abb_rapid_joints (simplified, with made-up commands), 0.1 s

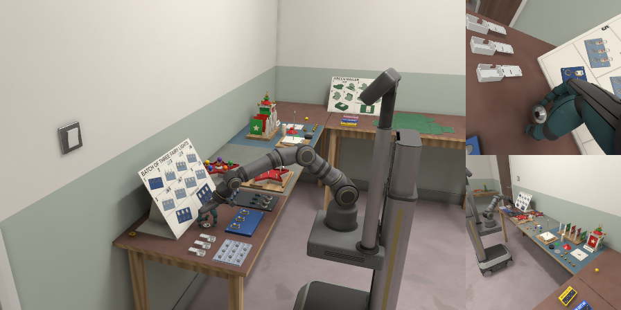R joints -22 40 17 71 -22 35 16, 562 331 792, 0 0 -100, 87 50 0, 24, tips 13 14 105, 13 65 105, 5 36 62. Torso joints 350. Base. Camera -10 1582 1640, 32 -87 -37, -94 -34 -1
MoveAbsJ [-21.7,40.1,17.4,70.7,-21.9,34.7,15.7], v10, fine, tool0;
g_MoveTo 24.3;
Set_thumb [13.0,13.9,104.6];
Set_index [12.8,65.1,105.2];
Set_middle [4.8,36.5,62.4];
Set_torso [350.3];
Set_base [0.0,0.0,0.0];

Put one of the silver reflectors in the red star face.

g_MoveTo 17.3;
Set_thumb [13.0,18.8,104.6];
Set_index [12.8,60.1,105.2];
Set_middle [4.7,36.5,62.4];
Set_base [0.0,0.1,0.0];
